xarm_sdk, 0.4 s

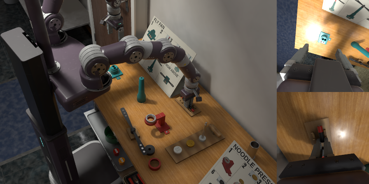R 532 -319 820, 0 0 -100, -99 11 0, 13. L 409 172 1058, 0 0 -100, 0 -100 0, 94. Base. Camera -392 -1046 2121, 43 54 -72, 78 -62 0
right.set_servo_cartesian([531.7, -318.8, 820.4, -180.0, -0.3, -96.1])
right.set_gripper_position(114)
left.set_servo_cartesian([409.3, 171.5, 1057.8, -179.9, 0.1, 0.0])
left.set_gripper_position(850)
base.move(0.0, 0.0, 0.0)

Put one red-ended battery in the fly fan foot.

right.set_servo_cartesian([531.9, -318.4, 837.4, -179.8, -0.1, -96.6])
right.set_gripper_position(0)
left.set_servo_cartesian([410.4, 158.0, 1059.5, -183.9, 0.3, 0.0])
left.set_gripper_position(510)
base.move(0.1, 0.1, 0.0)
